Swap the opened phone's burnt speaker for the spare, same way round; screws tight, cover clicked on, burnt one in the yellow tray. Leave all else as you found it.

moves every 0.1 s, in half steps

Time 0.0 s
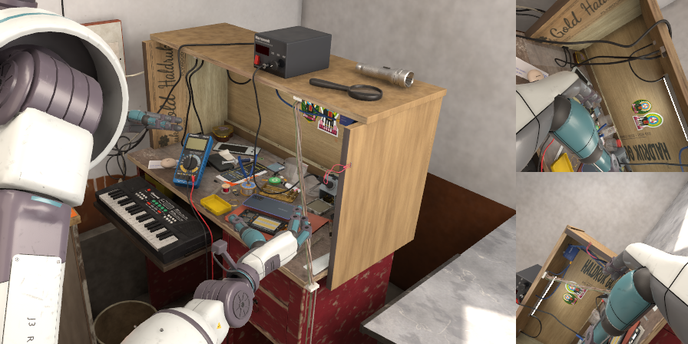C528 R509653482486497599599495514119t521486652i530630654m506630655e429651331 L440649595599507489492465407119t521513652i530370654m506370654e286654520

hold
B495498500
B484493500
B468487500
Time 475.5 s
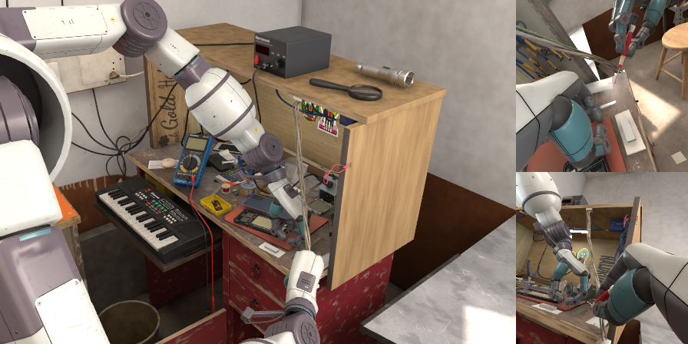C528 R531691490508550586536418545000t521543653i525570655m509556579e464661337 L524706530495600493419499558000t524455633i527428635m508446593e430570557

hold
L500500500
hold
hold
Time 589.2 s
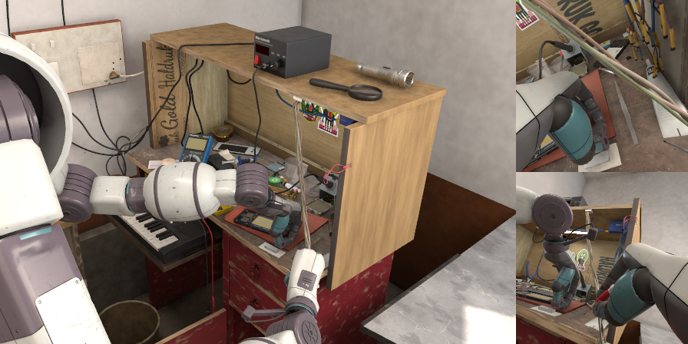C528 R531690490507550586536418544000t522543653i524570655m509556579e464661338 L524707532507600495443500418000t524451633i527433636m509446590e389664521

L500494500
L500492500
L498490501
L492488503t500501499i500500499m500500501
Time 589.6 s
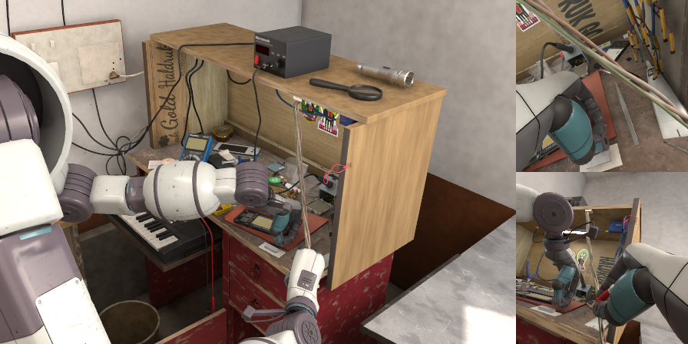C528 R531690490507550586536418544000t522543653i524570655m509556579e464661338 L524706532507600495443500418000t524451633i527433636m509446590e389664521

L488486503t500503500i500497500m500500502
L489492502t500504500i499495500m500500502e492498513
Le497496509
hold
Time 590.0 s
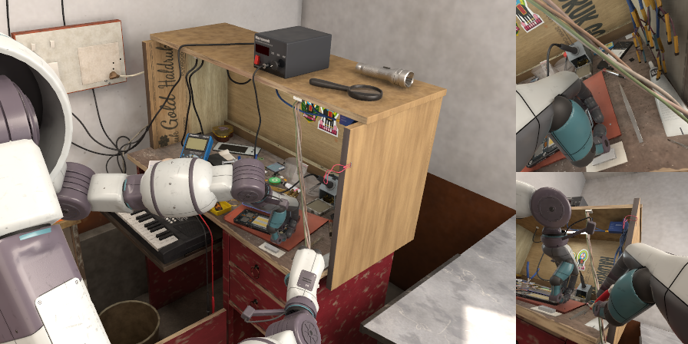C528 R531690490507550586536418544000t522543653i524570655m509556579e464661338 L522704532507600495443500418000t524454633i527429636m509446592e388663523

hold
Rt500509498 Lt500498500i500502500
L500500500t501494500i501506500
hold
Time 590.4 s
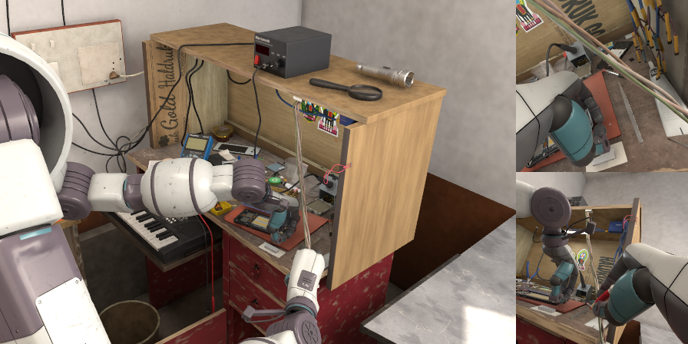C528 R531690490507550586536418544000t521543653i524570655m509556579e464661338 L522704532507600495443500418000t524454633i527430636m509446592e388663523

Lt500500499i500501499
Lt500500499i500501499
Lt500499499m500500499
Li500502500
Lt500499500m500500499
Lm500500499
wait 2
Lt500497499i500502498m500500498
Lm500500497
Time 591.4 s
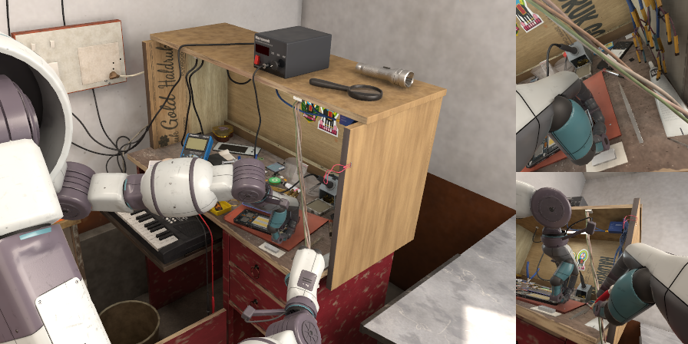C528 R531690490507550586536418544000t521543653i524570655m509556579e464661338 L522704532507600495443500418000t524451633i528434636m509446590e388663523

Li500502499m500500496
hold
hold
Lm500500499
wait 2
Lt500499499i500501499
Lt500502500i500498500m500500503
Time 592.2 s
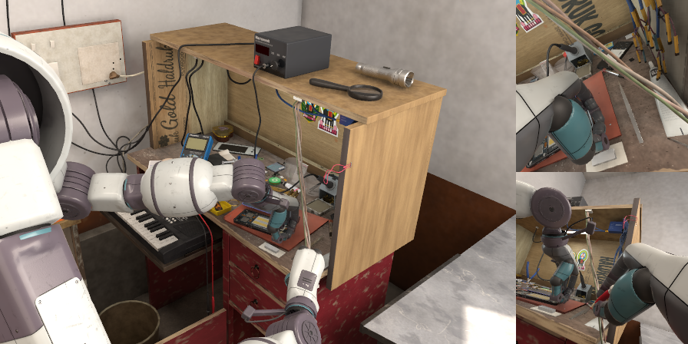C528 R531690490507550586536418544000t521543653i524570655m509556579e464661338 L522704532507600495443500418000t524450633i528434636m509445586e388663523

Lt500505500i500495500m499499504
Li499495500m499499504
Lm500500505
Lm500500502
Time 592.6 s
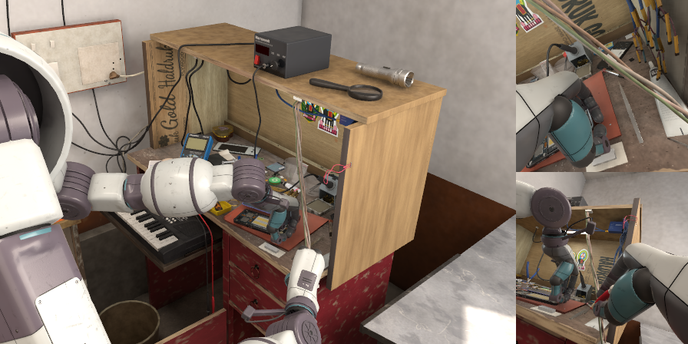C528 R531690490507550586536418544000t521543653i524570655m509556579e464661338 L522704532507600495443500418000t524455633i527428635m508445591e388663523

Lm500501502
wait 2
L508502497
L516502495499500498500
L519504492499500496500
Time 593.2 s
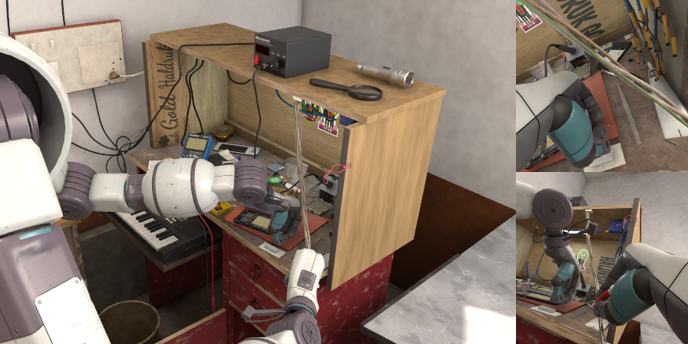C528 R531690490507550586536418544000t521543653i524570655m509556579e464661338 L523704532507600495443500418000t524455633i527428636m508446593e389663522

L515504493
L508506495
L504504499
hold
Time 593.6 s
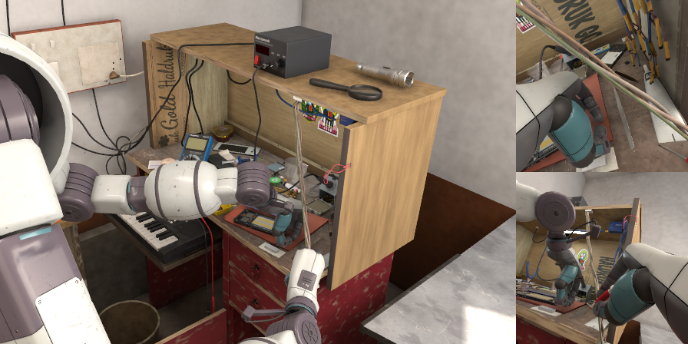C528 R531690490507550586536418544000t521543653i524570655m509556579e464661338 L526705531509599495443501418000t524455633i527428636m508446593e390663521

L500502500
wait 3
L500502500
L500506500
L500508500
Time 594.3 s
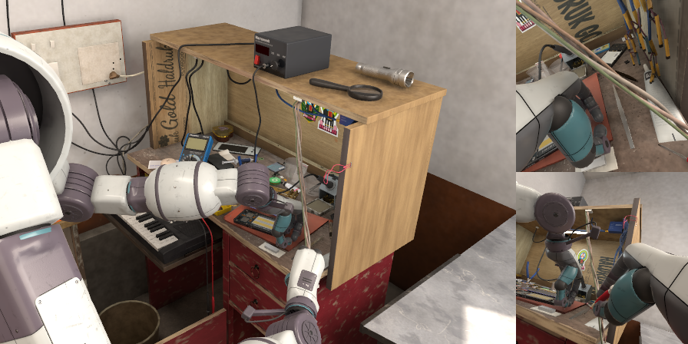C528 R531690490507550586536418544000t521543653i524570655m509556579e464661338 L526706531509599495443501418000t524455633i527428636m508446593e390663521

L500508500
hold
L499504498
hold
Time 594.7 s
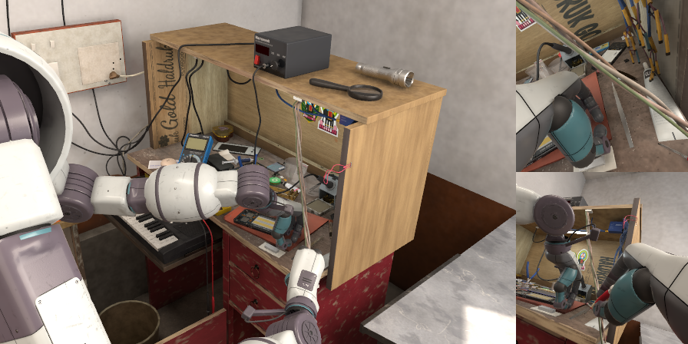C528 R531690490507550586536418544000t521543653i524570655m509556579e464661338 L526707531509599495443501418000t524455633i527428636m508446593e390664520

L500504500
hold
L500504500
L500500500
Rt502509497
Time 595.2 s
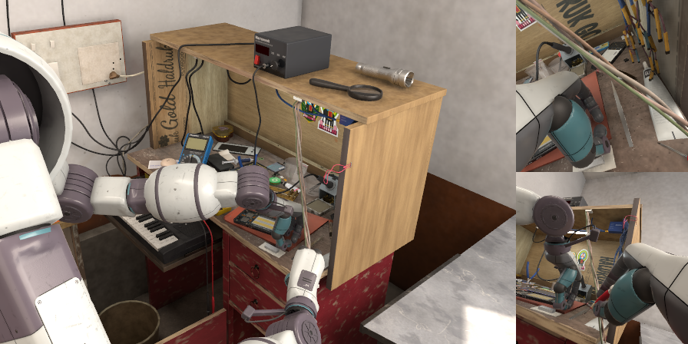C528 R531690490507550586536418544000t521543653i524570655m509556579e464661338 L526708531509599495443501418000t524455633i527428635m508446593e390664520

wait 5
L500502500
L500504500
L500506500
hold
Lt500500501
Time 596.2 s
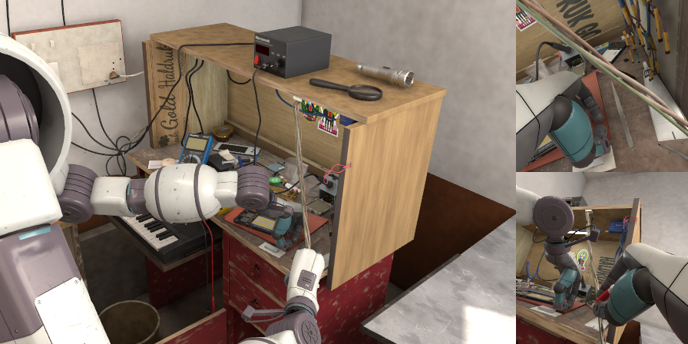C528 R531690490507550586536418544000t522543653i524570655m509556579e464661338 L526708531509599495443501418000t524455633i527428635m508446593e390664520

L500504500
hold
Li500500501
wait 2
Lt500497500i500503500
Lt500496500i501505500
L500504500t500496500i501505500
